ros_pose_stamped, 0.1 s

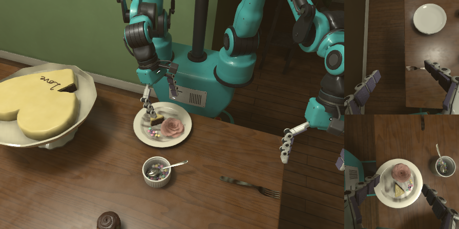R 376 -1 123, 9 33 -94, 96 -27 0, 112. L 532 432 232, 37 7 -93, 19 -98 0, 116. Camera 964 234 806, -62 -22 -76, -34 94 0
right_pose: {position: {x: 0.3760, y: -0.0015, z: 0.1232}, orientation: {x: -0.785, y: -0.596, z: -0.137, w: 0.104}}
right_gripper: {position: 0.1116}
left_pose: {position: {x: 0.5321, y: 0.4323, z: 0.2325}, orientation: {x: -0.977, y: -0.093, z: -0.189, w: 0.018}}
left_gripper: {position: 0.1156}

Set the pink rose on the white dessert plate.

right_pose: {position: {x: 0.3703, y: -0.0212, z: 0.1719}, orientation: {x: -0.785, y: -0.596, z: -0.137, w: 0.104}}
right_gripper: {position: 0.1155}
left_pose: {position: {x: 0.5322, y: 0.4324, z: 0.2325}, orientation: {x: -0.977, y: -0.093, z: -0.189, w: 0.019}}
